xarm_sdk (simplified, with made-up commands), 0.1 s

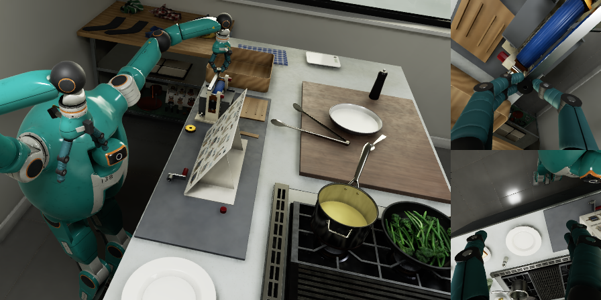R 278 -266 405, 0 1 -100, 0 100 1, 126, tips 0 -75 146, 12 74 147, -12 74 147. L 195 748 212, 0 0 -100, -59 -80 0, 17, tips 0 19 146, 12 -11 145, -12 -19 147. Base. Camera 869 -828 1078, -27 73 -62, 90 42 10
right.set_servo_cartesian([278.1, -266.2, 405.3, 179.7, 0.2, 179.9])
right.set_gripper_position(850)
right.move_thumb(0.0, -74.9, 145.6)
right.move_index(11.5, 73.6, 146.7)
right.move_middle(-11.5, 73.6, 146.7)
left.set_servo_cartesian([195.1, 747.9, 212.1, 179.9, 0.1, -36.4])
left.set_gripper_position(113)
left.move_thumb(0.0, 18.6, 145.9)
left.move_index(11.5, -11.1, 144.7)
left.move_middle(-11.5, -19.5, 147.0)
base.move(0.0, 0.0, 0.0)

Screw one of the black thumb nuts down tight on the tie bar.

right.set_servo_cartesian([277.6, -265.0, 405.1, 179.8, 0.1, 179.9])
left.set_servo_cartesian([190.4, 751.2, 210.9, 179.9, 0.7, -32.6])
left.set_gripper_position(132)
left.move_thumb(0.0, 19.6, 144.9)
left.move_index(11.5, -13.1, 143.7)
left.move_middle(-11.5, -23.0, 147.0)
